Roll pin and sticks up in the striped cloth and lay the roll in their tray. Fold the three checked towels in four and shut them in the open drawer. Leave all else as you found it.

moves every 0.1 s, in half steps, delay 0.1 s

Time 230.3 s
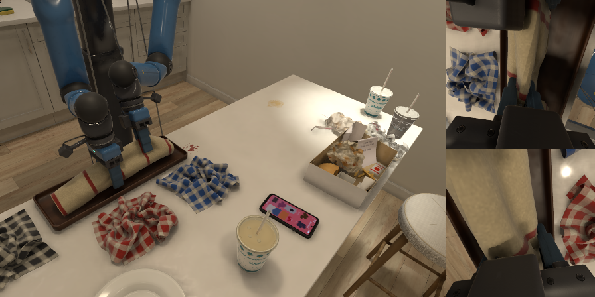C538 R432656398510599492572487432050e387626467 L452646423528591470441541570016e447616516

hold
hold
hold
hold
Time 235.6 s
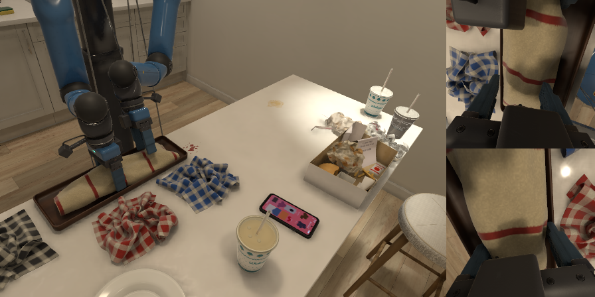C538 R432654398511599490572485432080e387626467 L452644423528591471439540568065e447616515

R502452496489500491500 L517462517496484504500
R502456494489500491500 L525470523489496511500
R502464492491500490500 L534478530481508515500
R499468488491498490500 L546484542479512517500
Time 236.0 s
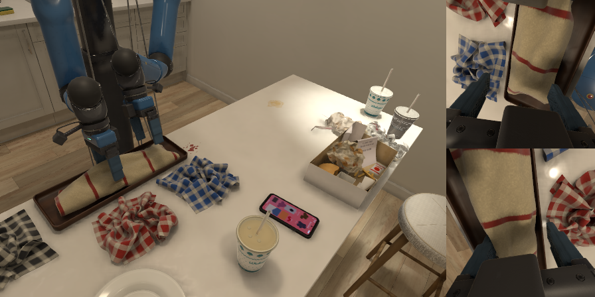C538 R433645397518597483570475434080e386626467 L457637427525591466433541562094e450619521

R497470486492500492500 L555486547479512519500
R493472482494500492500 L557490547479514519500
R491476480494500492514 L550494543479514517500
R489478481494500492500 L542498536479512517500
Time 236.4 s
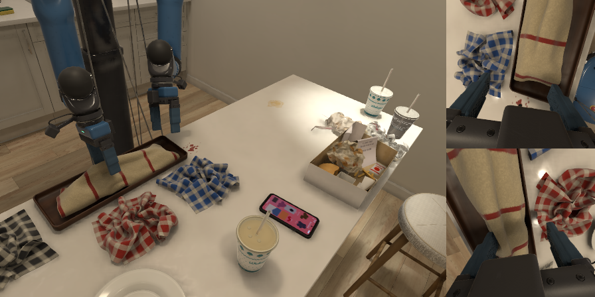C538 R432638393524594477569467436080e386626466 L468634437507586450434542562094e456624537

R489478481494500494500 L534500528479512519500
R487478479494500496500 L529506524479512519500
R485478477496500496500 L527512525479514519500
R483480475496500494500 L525516523479514519500
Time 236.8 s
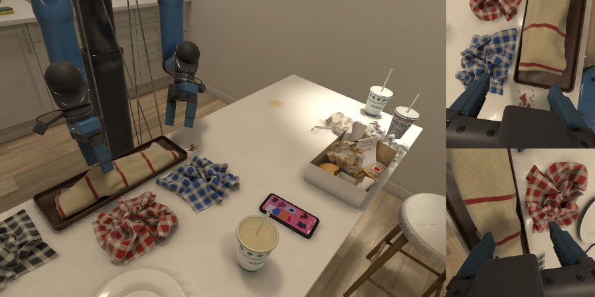C538 R429633389528592473567461437094e386625464 L476635444490577437434542562094e456626549

R481480475496500494500 L523520521481512519500
R479482473496500496500 L521524517481512519500
R478484471496500496500 L517526515479512519500
R483488477 L513524509483510515500
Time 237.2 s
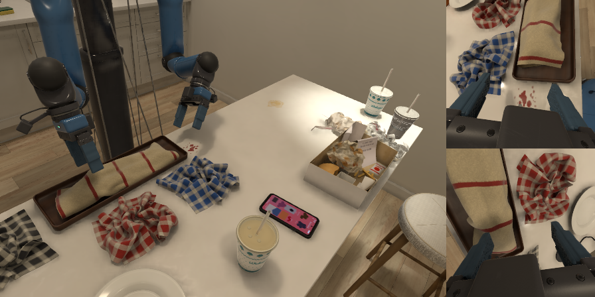C538 R425629383532590470566457439094e386625460 L481639448472563428434542562094e455627555

R487492483498500498500 L506520506489506511500
R491496490 L502510504494504506500
L500502502
hold
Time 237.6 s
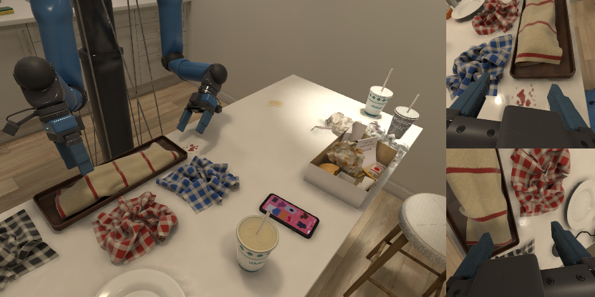C538 R422628380533589469565455439094e385624458 L482643449465556425434542562094e455627555

hold
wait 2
R502500502
hold
hold
